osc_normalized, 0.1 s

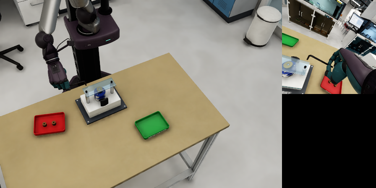R 518 -242 226, 16 17 -97, 98 -13 14, 0, tips 19 38 105, 19 52 107, 7 45 62, -10 43 56, -22 41 51. Base. Camera 1347 -325 1255, -52 29 -80, 43 90 5

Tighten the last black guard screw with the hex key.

[0.021, 0.015, 0.004, 0.000, 0.001, 0.034, 0.99, 0.000, 0.000, 0.000, 0.000, 0.000, 0.000, 0.000, 0.000, 0.000, 0.000, 0.000, 0.000, 0.000, 0.000, 0.000, 0.000, 0.000, 0.000]
